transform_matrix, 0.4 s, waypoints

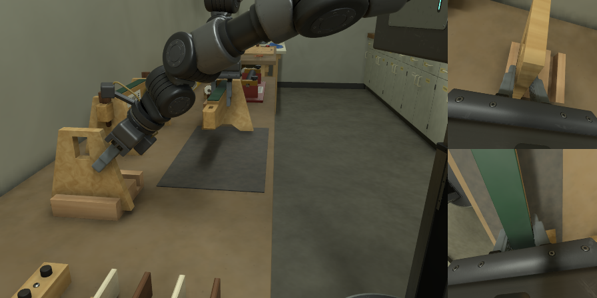R 537 -258 141, 0 0 -100, 97 -24 0, 30. L 813 105 111, 69 -17 -71, -24 -97 0, 24. Camera 642 810 395, -10 -93 -35, -99 10 0
right matrix: 0.237 0.972 -0.001 0.537 0.972 -0.237 -0.003 -0.258 -0.003 0.000 -1.000 0.141; gripper: 0.030
left matrix: 0.685 -0.242 0.687 0.813 -0.174 -0.970 -0.168 0.105 0.707 -0.004 -0.707 0.111; gripper: 0.024

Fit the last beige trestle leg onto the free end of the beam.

right matrix: 0.237 0.972 -0.001 0.537 0.971 -0.237 -0.007 -0.257 -0.007 0.001 -1.000 0.143; gripper: 0.000
left matrix: 0.684 -0.241 0.688 0.812 -0.173 -0.970 -0.168 0.105 0.709 -0.004 -0.705 0.117; gripper: 0.000
